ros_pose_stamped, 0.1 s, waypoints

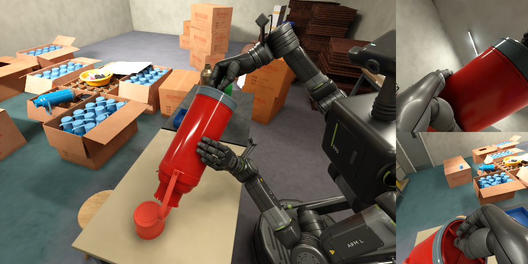R 592 -23 387, 44 58 -69, 74 -66 -9, 0, tips 16 41 124, 20 56 126, 1 53 125, -12 50 121, -27 50 109. L 630 50 262, 90 -27 33, 2 -74 -67, 96, tips -5 4 122, 20 -126 112, 3 -126 114, -14 -125 110, -29 -119 90. Camera 638 487 634, 0 -79 -62, -100 -3 4
right_pose: {position: {x: 0.5923, y: -0.0232, z: 0.3871}, orientation: {x: -0.845, y: -0.359, z: -0.342, w: 0.198}}
right_gripper: {position: 0.0000}
right_thumb: {thumb_x: 0.0162, thumb_y: 0.0406, thumb_z: 0.1239}
right_index: {index_x: 0.0203, index_y: 0.0556, index_z: 0.1256}
right_middle: {middle_x: 0.0015, middle_y: 0.0527, middle_z: 0.1250}
right_ring: {ring_x: -0.0123, ring_y: 0.0500, ring_z: 0.1205}
right_little: {little_x: -0.0271, little_y: 0.0502, little_z: 0.1095}
left_pose: {position: {x: 0.6297, y: 0.0501, z: 0.2623}, orientation: {x: -0.498, y: 0.297, z: -0.790, w: 0.199}}
left_gripper: {position: 0.0960}
left_thumb: {thumb_x: -0.0046, thumb_y: 0.0035, thumb_z: 0.1215}
left_index: {index_x: 0.0203, index_y: -0.1261, index_z: 0.1115}
left_middle: {middle_x: 0.0031, middle_y: -0.1258, middle_z: 0.1143}
left_ring: {ring_x: -0.0136, ring_y: -0.1253, ring_z: 0.1104}
left_little: {little_x: -0.0286, little_y: -0.1195, little_z: 0.0899}

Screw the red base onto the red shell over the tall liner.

right_pose: {position: {x: 0.5925, y: -0.0220, z: 0.3837}, orientation: {x: -0.865, y: -0.316, z: -0.326, w: 0.215}}
right_thumb: {thumb_x: 0.0208, thumb_y: 0.0839, thumb_z: 0.0955}
right_index: {index_x: 0.0190, index_y: 0.0269, index_z: 0.1101}
right_middle: {middle_x: 0.0046, middle_y: 0.0399, middle_z: 0.1180}
right_ring: {ring_x: -0.0117, ring_y: 0.0463, ring_z: 0.1190}
right_little: {little_x: -0.0270, little_y: 0.0501, little_z: 0.1095}
left_pose: {position: {x: 0.6303, y: 0.0489, z: 0.2641}, orientation: {x: -0.495, y: 0.291, z: -0.792, w: 0.206}}
left_thumb: {thumb_x: -0.0017, thumb_y: -0.0309, thumb_z: 0.1248}
left_index: {index_x: 0.0211, index_y: -0.1179, index_z: 0.1160}
left_middle: {middle_x: 0.0039, middle_y: -0.1203, middle_z: 0.1163}
left_ring: {ring_x: -0.0127, ring_y: -0.1198, ring_z: 0.1131}
left_little: {little_x: -0.0276, little_y: -0.1170, little_z: 0.0924}
